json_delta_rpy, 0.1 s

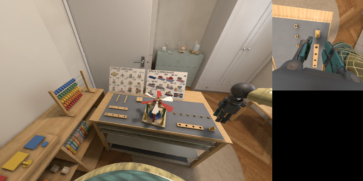R 658 -419 175, 0 -4 -100, -100 8 0, 40. Base. Camera 133 23 701, 76 22 -61, 28 -96 0

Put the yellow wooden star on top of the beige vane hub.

{"arm": {"position": {"x": 0.7, "y": -8.4, "z": -17.3}, "rotation": {"roll": 0.6, "pitch": 0.0, "yaw": 2.7}}}
